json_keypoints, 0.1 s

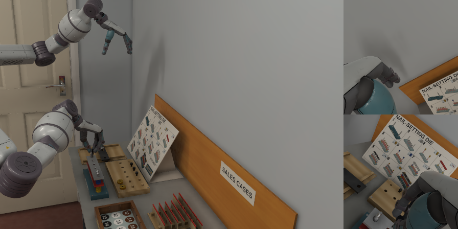R 586 -133 167, 3 0 -100, 100 8 3, 3, tips 21 46 153, 34 70 155, 9 68 154. L 800 131 587, 0 0 -100, -100 0 0, 119, tips 22 14 152, 30 -130 154, 6 -130 154. Base. Camera 236 -1608 888, 44 83 -34, 89 -45 5
{"right": {"points": [582.0, -133.4, 287.1, 574.2, -134.3, 166.8, 596.9, -132.5, 167.5], "thumb": [21.5, 46.3, 152.7], "index": [34.1, 70.5, 155.2], "middle": [8.5, 68.3, 153.7]}, "left": {"points": [800.0, 131.4, 707.2, 730.7, 131.3, 587.1, 869.7, 131.1, 587.3], "thumb": [21.6, 13.6, 151.9], "index": [29.9, -129.6, 153.6], "middle": [5.8, -130.1, 154.5]}, "base": [0.0, 0.0, 0.000]}

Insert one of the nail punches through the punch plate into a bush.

{"right": {"points": [581.8, -132.9, 284.6, 575.3, -133.7, 164.4, 595.3, -132.1, 164.9], "thumb": [23.3, 56.1, 149.7], "index": [32.4, 63.0, 152.7], "middle": [9.0, 65.5, 152.6]}, "left": {"points": [800.1, 131.4, 707.1, 730.8, 131.4, 587.0, 869.8, 131.1, 587.2]}, "base": [-0.1, 0.0, 0.000]}
